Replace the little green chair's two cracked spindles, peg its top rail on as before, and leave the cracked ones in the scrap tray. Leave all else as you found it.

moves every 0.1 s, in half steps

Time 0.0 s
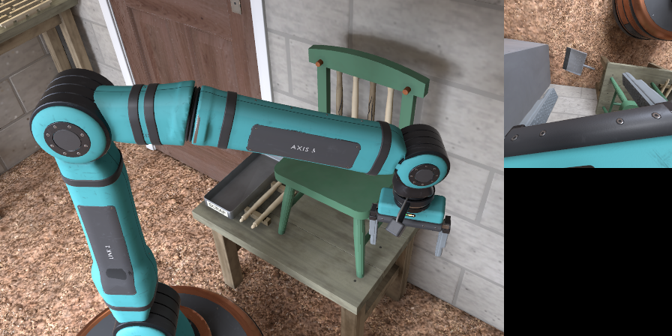C543 R554709407500600500405500531110

R498498500500500500460
R498490514502502498460
R501480536507504497460
R502466567511508494460
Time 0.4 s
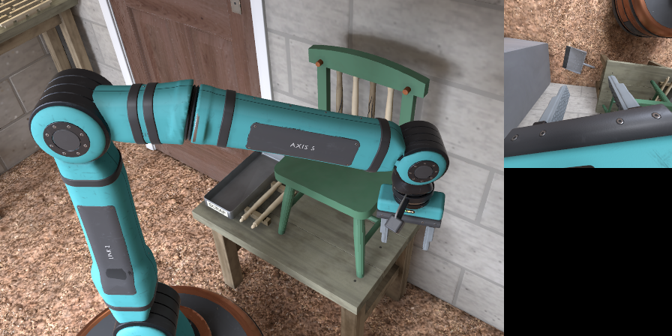C543 R554707410501600501405500532055

R504452596516512490500
R506444614520514489500
R506438626522516489500
R507434630524516489500
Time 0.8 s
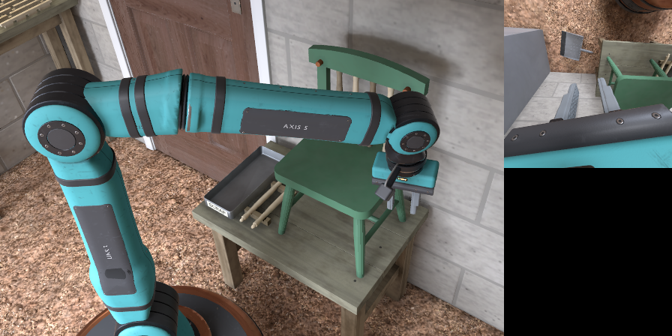C543 R556699428507599510408502540034

R507434630524516487500
R507434630524516487500
R507434630524516487500
R507434632524516487500
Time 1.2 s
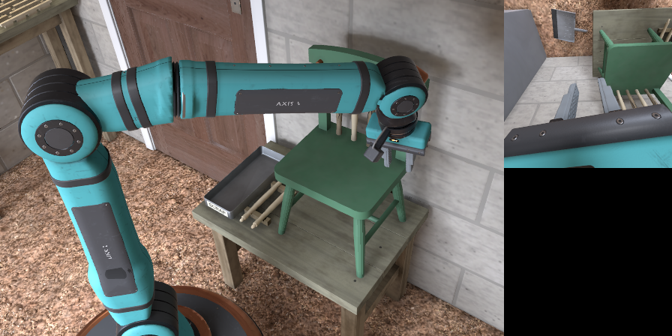C543 R557690448514597521412503548034

R507434632524516487500
R507432630524516487500
R507432630524516487500
R507432628524516487500
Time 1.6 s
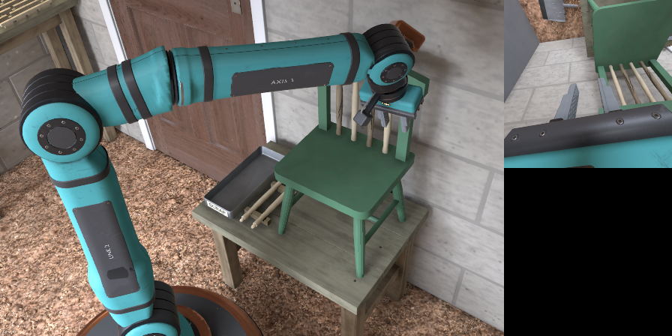C543 R559681466522593530416502555034

R508434626524516487500
R506440612522514489500
R505450592518512490500
R501464563513508494500
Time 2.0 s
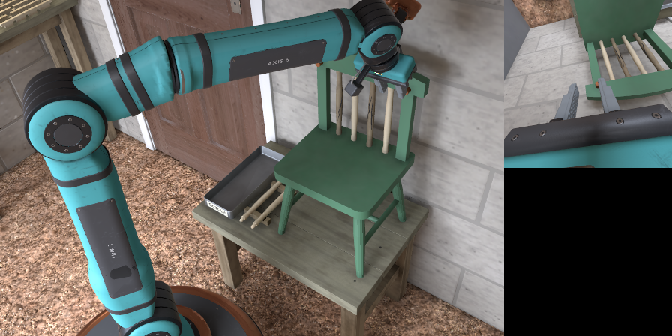C543 R560671485530588538422500562034

hold
hold
R497496504
hold
R498498500
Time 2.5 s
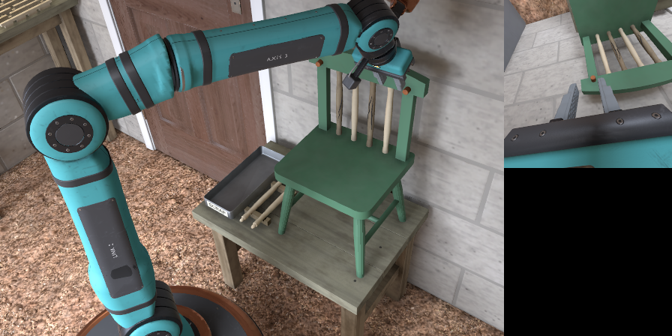C543 R561670489532586540422499563034

hold
hold
R498496498
R496494497
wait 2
R496496497
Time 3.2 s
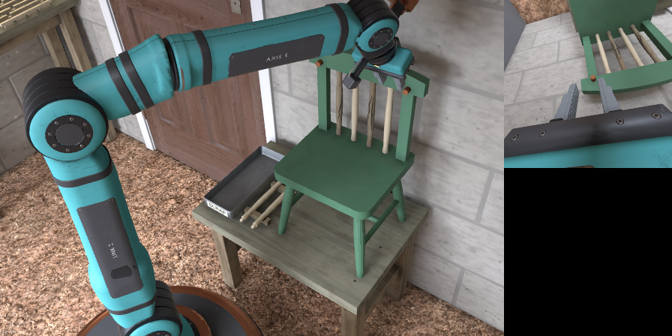C543 R560669488532586540422500563034

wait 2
R510512518
R521528537500500498500
R534548560
R539558566
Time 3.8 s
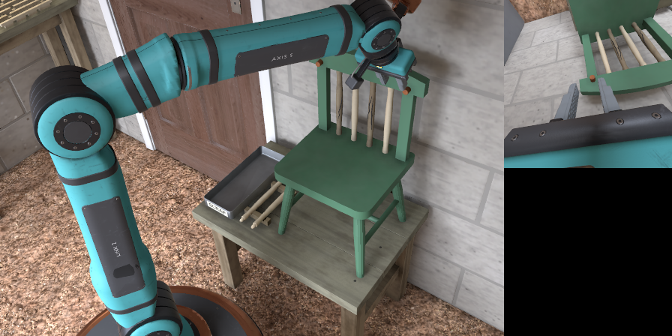C543 R563673493532586540422500563034

R535556562
R533552551
R530546543
R527544538
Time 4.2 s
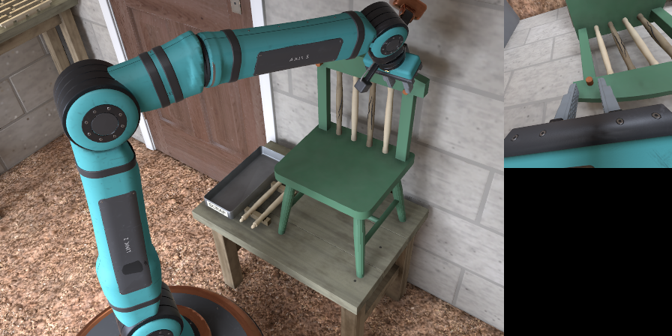C543 R569682502532586540422500563034

R525542534
R522538529
R515526520
hold
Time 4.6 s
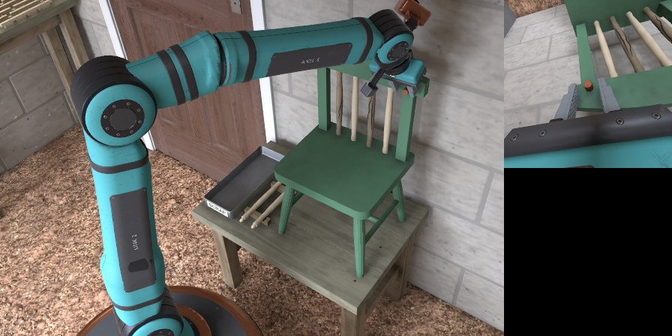C543 R573688507532586540422500563034

hold
hold
hold
R498498500498500500466
hold
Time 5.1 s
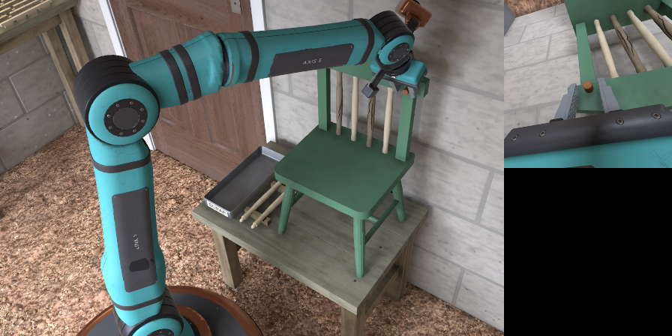C543 R574689507532586540422500563032

hold
hold
hold
hold
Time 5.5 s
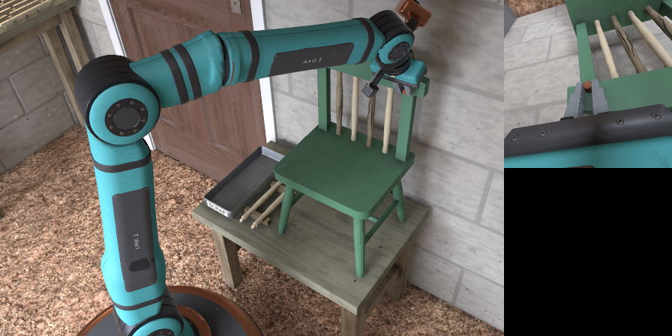C543 R574689508532586539422501563013

R490496488
R476496472
R460500454
R450504440
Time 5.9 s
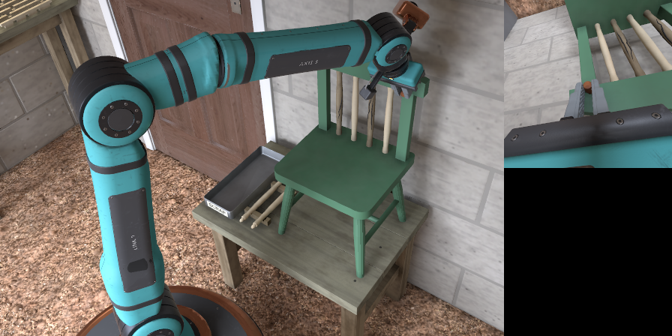C543 R571689505532586539422501563013

R440520429
R431544419
R425574418
R426600424498500502500
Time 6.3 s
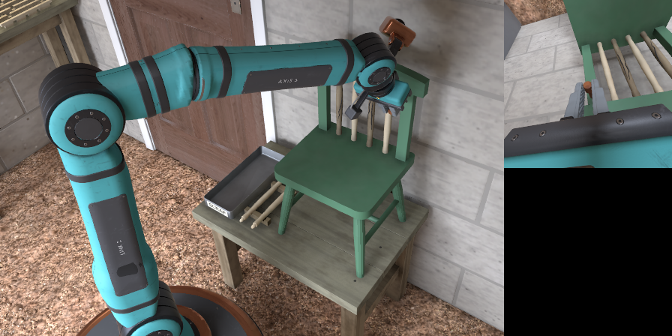C543 R562695493532586539422501563013

R437620444495500503500
R452636469493500507500
R465646489491500507500
R474652500491500509500
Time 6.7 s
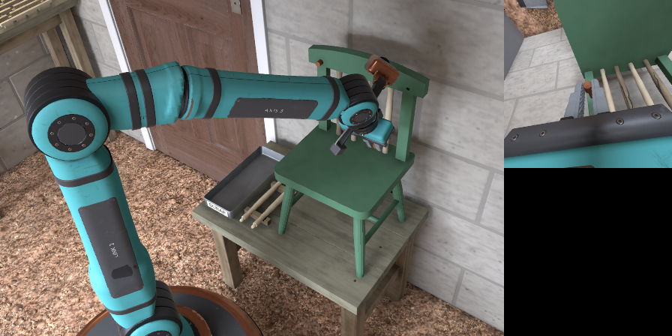C543 R553715487530588537422500563013

R475648504491500507500
R477638505491500507500
R482618501493500505500
R488588500
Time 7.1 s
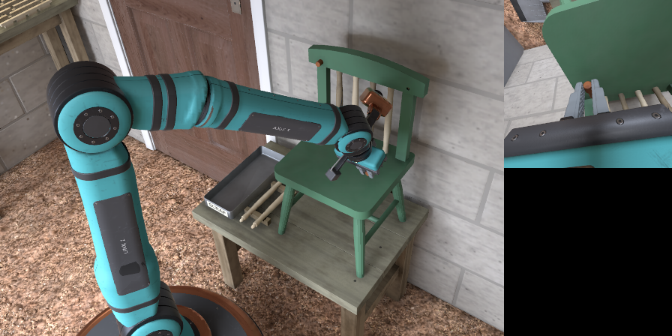C543 R550738488527591533422501563013

R494556499
hold
hold
R498500500
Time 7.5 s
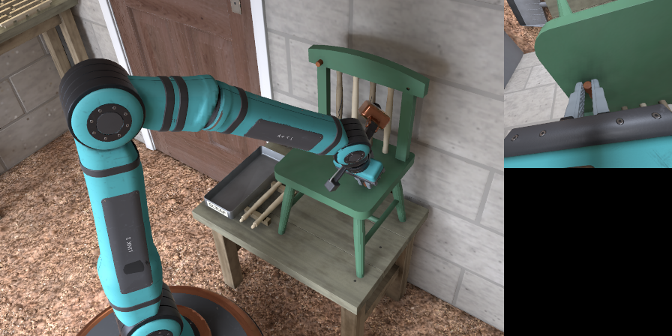C543 R550745487526591532422500563013

hold
hold
hold
R498498500500500500521
hold
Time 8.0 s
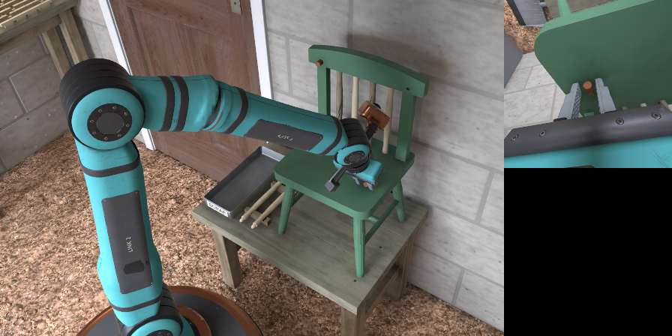C543 R550745488526591532422500563034

hold
hold
R498492498
R495468493
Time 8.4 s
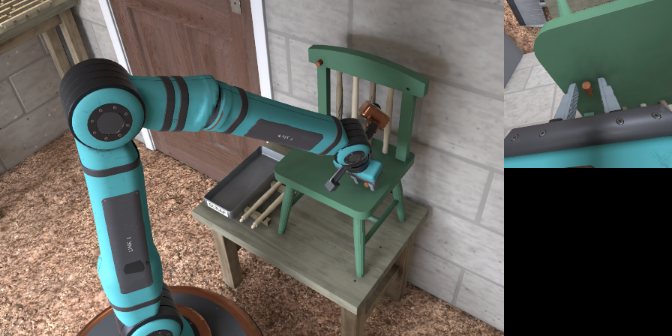C543 R549745488526591532422500563034

R487440492
R469410508
R450392527
R434388551
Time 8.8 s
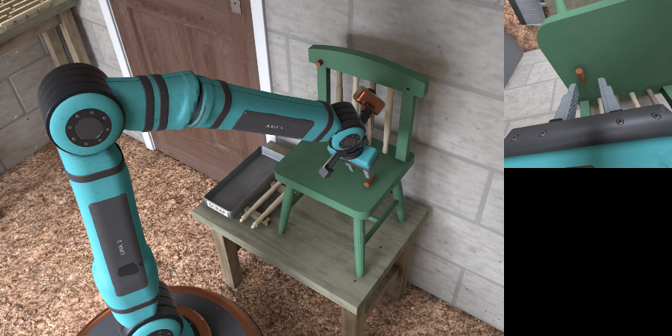C543 R545732489526591532422500563034

R426388566
R420392577
R417396581
R415396583
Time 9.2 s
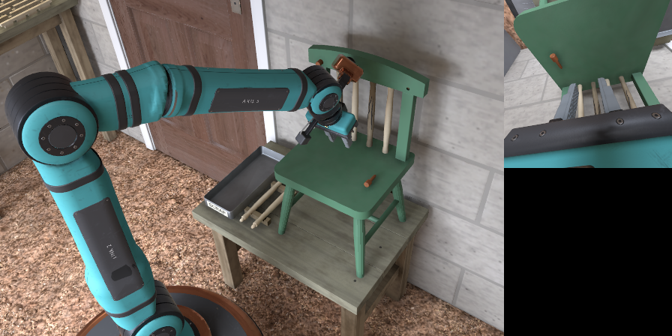C543 R533716501527591532422501563034

R415396583
R417396583
R421396585
R432396593504500499500
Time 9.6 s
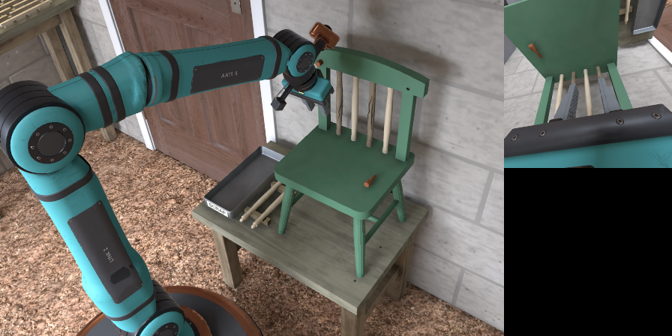C543 R521700514527591531422501563034

R449400602507500497500
R477408614509500495500
R505420620511498494500
R521438608511498494500
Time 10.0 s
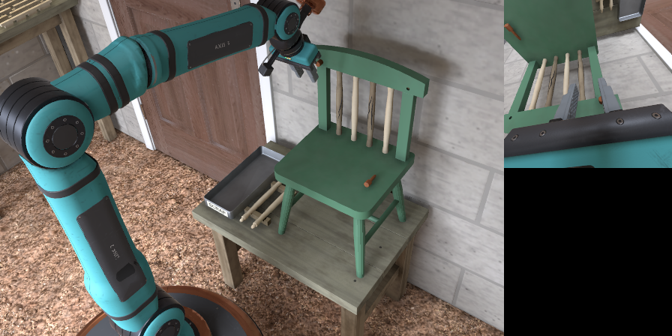C543 R517687530529589534422501563034

R526454587511498494500
R516470553
hold
hold
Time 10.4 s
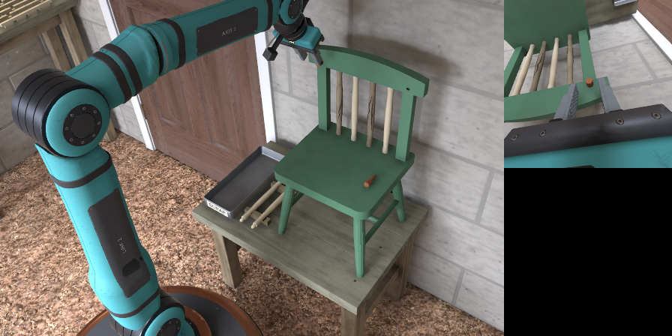C543 R520682541531587538422500562034

hold
hold
R505508507
R512518514
R519528523500502498500
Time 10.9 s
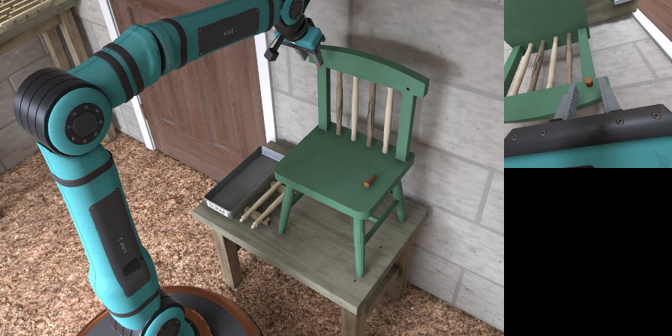C543 R521683542531587539422500562034

R521532525
R519532525
R515526520
R510518514
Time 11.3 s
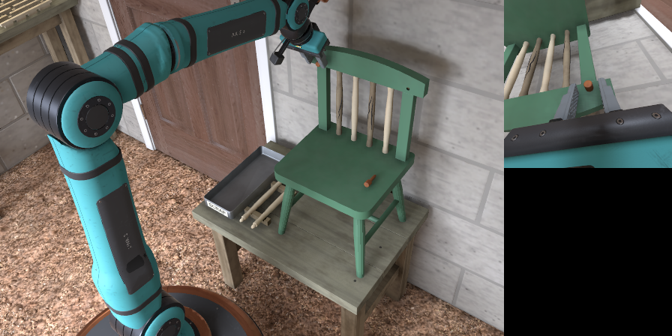C543 R525688546532587538422501563034

hold
hold
hold
hold
R498498500502500500465
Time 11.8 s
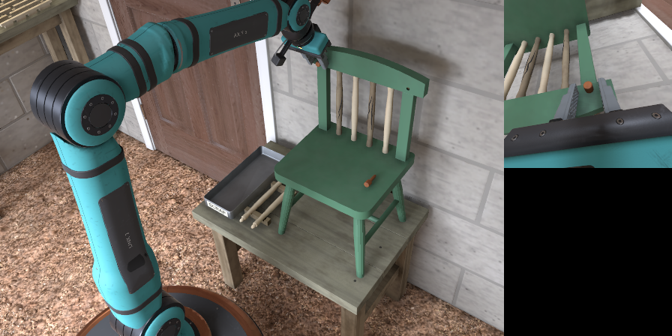C543 R525689547532587539422501563034

hold
hold
hold
R492496489
R478496472
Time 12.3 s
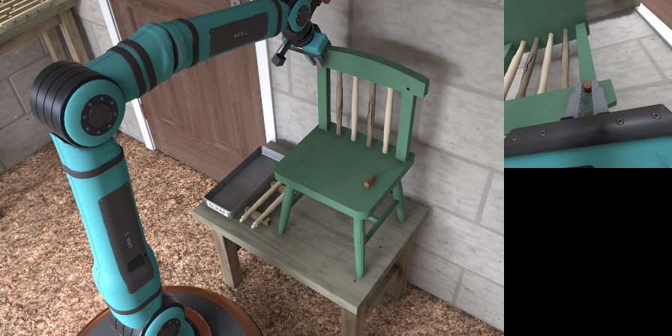C543 R525689547532586539422500563013

R463498452
R450500438
R442518427
R436542416
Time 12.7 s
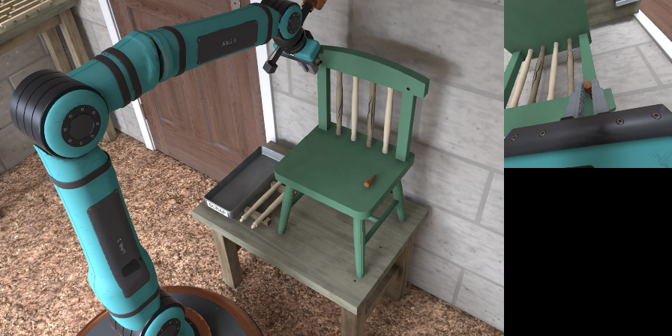C543 R519690539532586539422500563013

R436574410498500500500
R442600413498500502500
R458622427495500503500
R477638448493500507500
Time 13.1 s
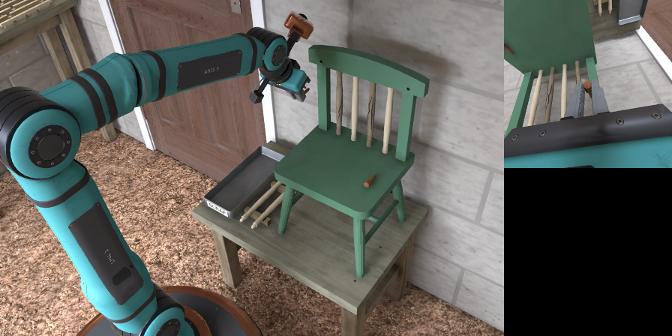C543 R510703526532586539422500563013

R495648465491500509500
R504652474491500509500
R509648477491500507500
R507640479491500507500
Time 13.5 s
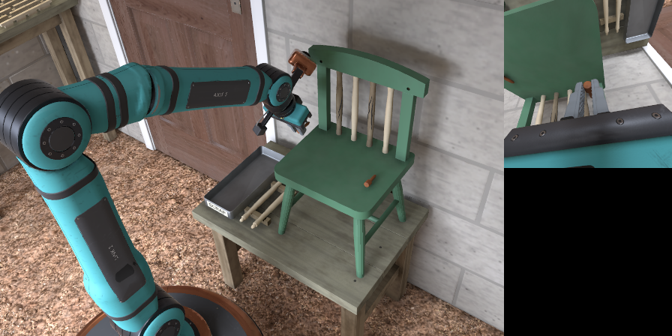C543 R510727521528590535422500563013

R507618483
R501590490495500503500
R501556494
R498528498
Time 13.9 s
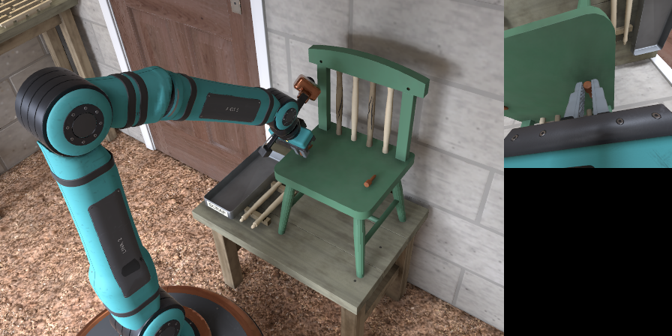C543 R511743519526591532422500563013

hold
hold
hold
hold
R498498498500500500535
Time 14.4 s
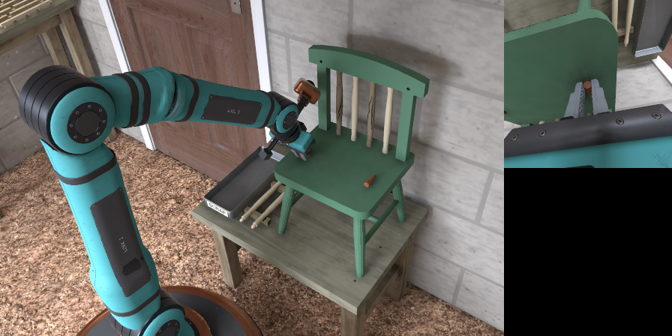C543 R511745519525591532422500563013

hold
hold
hold
hold
hold
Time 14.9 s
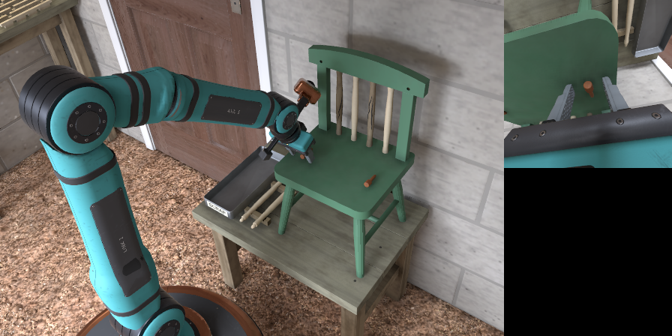C543 R511745519525591532422500563048

R496482497
R493458493
R492424487500506502500
R493394481499516504500
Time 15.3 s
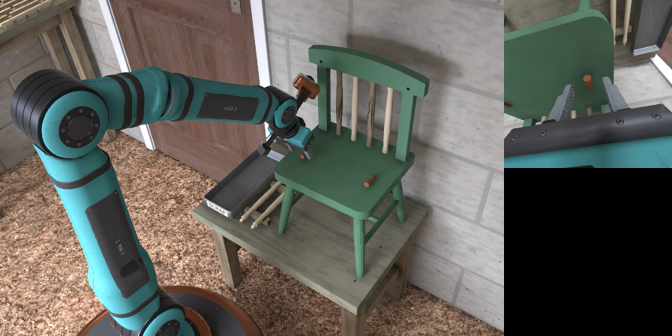C543 R510741518525591532423500563048

R497378477499526508500
R503374476499536510500
R508378475498544512500
R510380475498548514500
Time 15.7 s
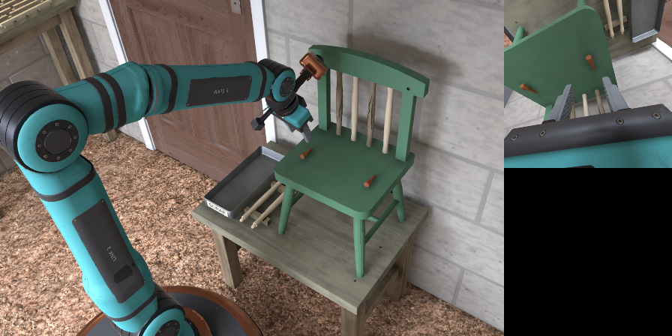C543 R510720514526593526437496577048

R510380475498548514500
R510380475498548514500
R509382477498548514500
R509382477498548514500
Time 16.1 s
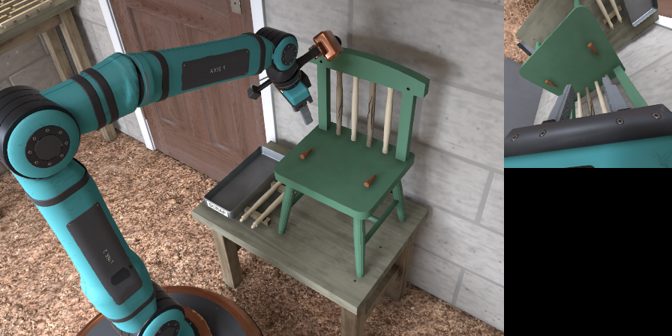C543 R512702511524595519460492591048

R509382477498548514500
R511382477498548514500
R513388482498548514500
R518394486498548514500
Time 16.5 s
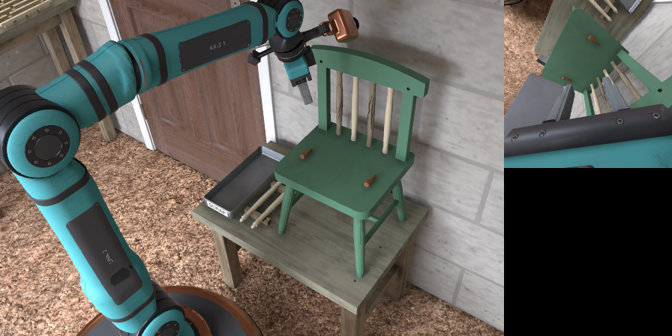C543 R514684508521597512485491598048

R525406494498548516500
R534416503498548516500
R545432513498548516500
R555444522496548514500
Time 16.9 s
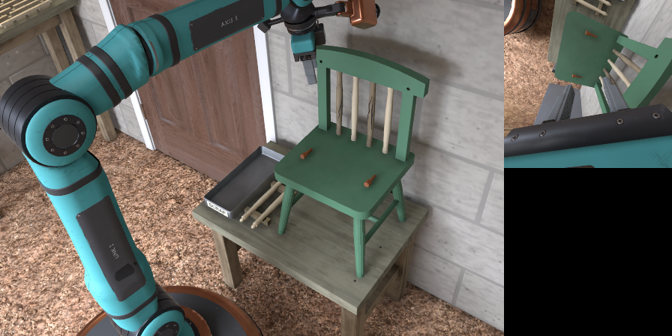C543 R520671508515599507512491599048

R566460534496548514500
R578476546496548514500
R589490557498548514500
R599502567498548514500
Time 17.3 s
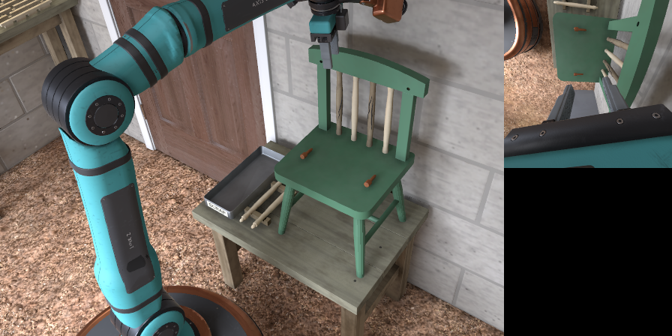C543 R530667514509600503535494593048

R604510574498546514500
R606514576498546514500
R593516570498538512500
R574518559499528508500
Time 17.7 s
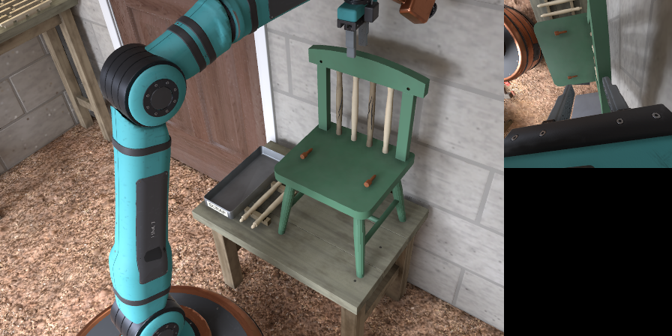C543 R548670527501600500559499581048

R548516543
R525510526
hold
hold
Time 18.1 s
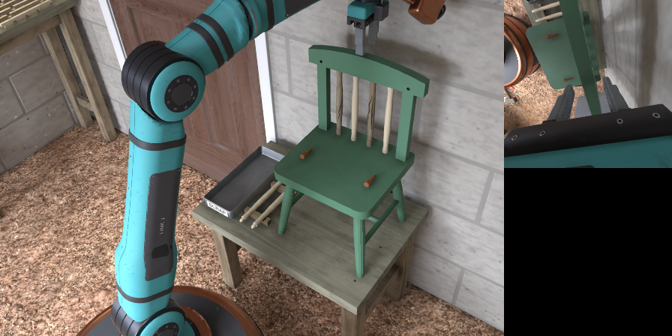C543 R553672532500600500563500578048

hold
R498520500
R498544500502500500500
R496572499
R496588497
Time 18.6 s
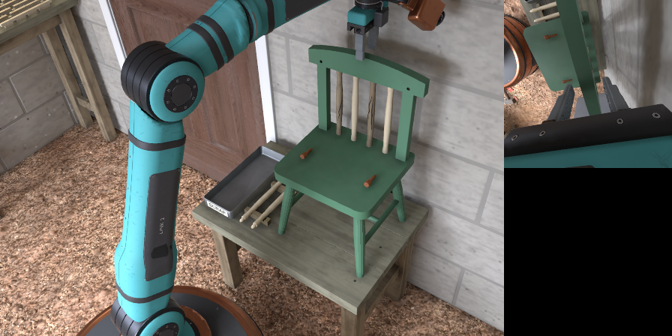C543 R553677532500600500563500578048

R496584497
R496568497
R498542500
hold
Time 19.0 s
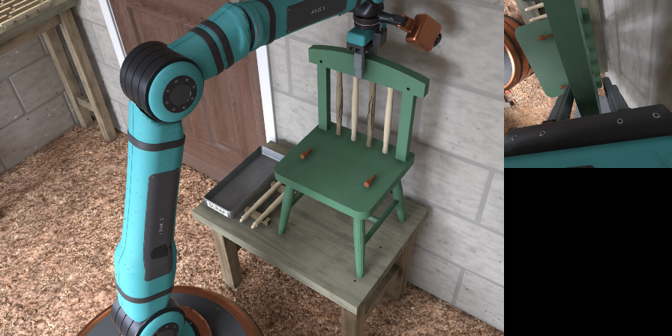C543 R553689532500600500563500578048

R498504500
hold
hold
R496496497500502500460
R498498498500502500460
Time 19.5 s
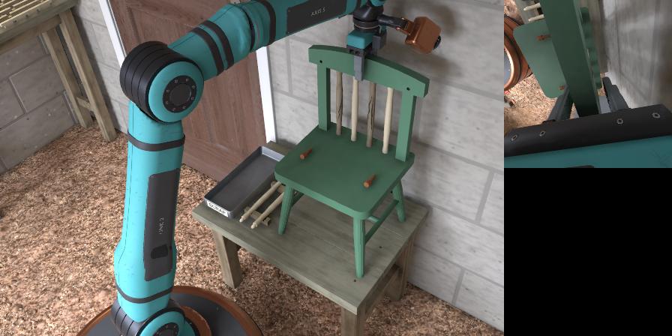C543 R553690532500600501563500578048

R498498498500500500460
hold
hold
hold
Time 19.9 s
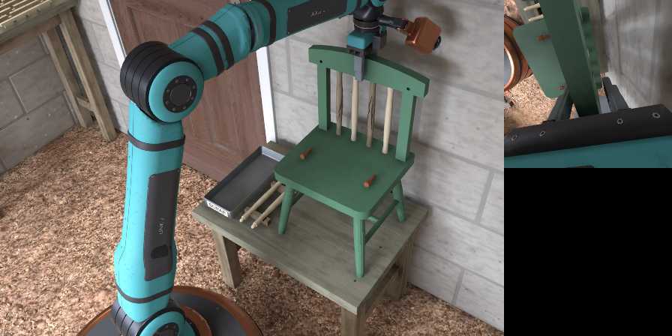C543 R553690532500600500563500578044

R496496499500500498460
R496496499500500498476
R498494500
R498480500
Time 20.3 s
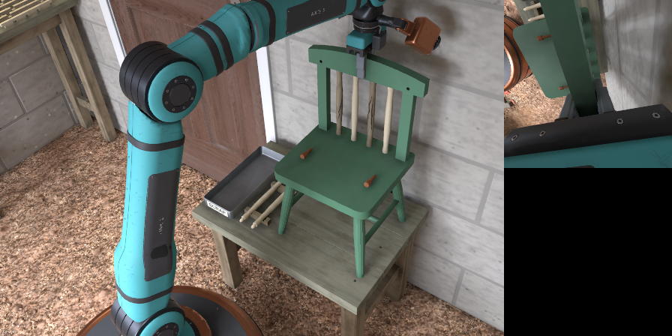C543 R553690532500600501563499578024

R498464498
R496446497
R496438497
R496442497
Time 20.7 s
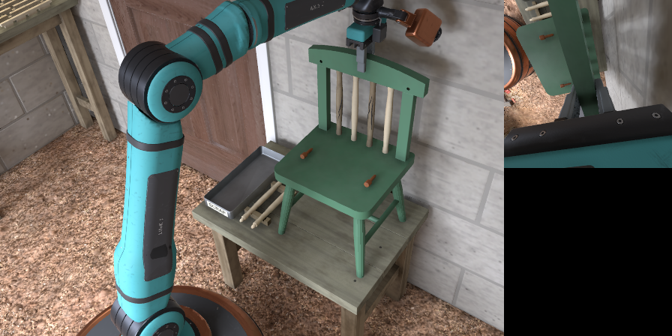C543 R553684531501600501563499578025

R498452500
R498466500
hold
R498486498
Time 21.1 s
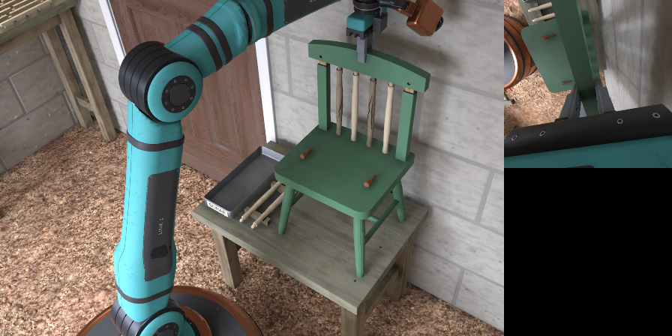C543 R553679532500600500563499578024

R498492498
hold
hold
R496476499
